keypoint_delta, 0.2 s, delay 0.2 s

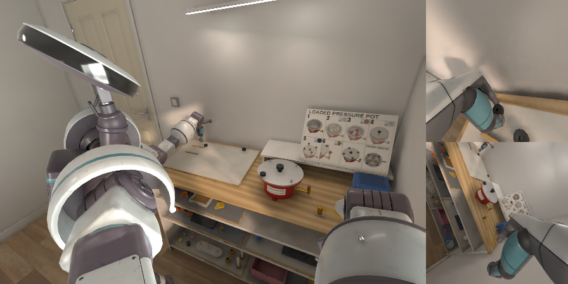R 338 502 357, 46 89 -6, 11 1 99, 34, tips 21 21 153, 21 96 155, 9 54 93. L -173 764 1535, -1 100 -1, 20 0 -98, 14, tips 22 -34 153, 23 -81 155, 9 -55 87. Base. Camera 1640, -5 46 88, 100 10 0

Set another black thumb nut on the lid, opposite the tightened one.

R500501500t500500500i500500500m500500499 L559466440497499511505499485t501492498i501508498m500500494 B500500500
